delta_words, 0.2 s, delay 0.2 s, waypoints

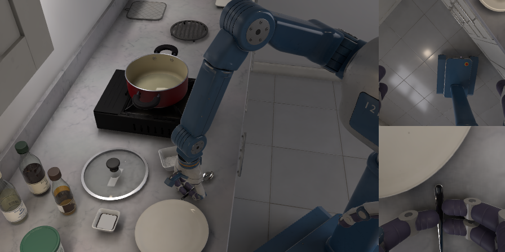R -2 935 667, 0 100 0, -71 0 70, 3, tips 0 -11 129, 12 8 131, -12 8 130. L 277 491 240, 0 100 0, -56 0 83, 126, tips 0 75 145, 12 -74 147, -12 -74 147. Camera 935, 0 70 71, 100 0 0

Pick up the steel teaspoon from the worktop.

R left 1 up 7 near 1 tipaway 0 close 3t500503498i500497499m500497499 L left 1 tipaway 0
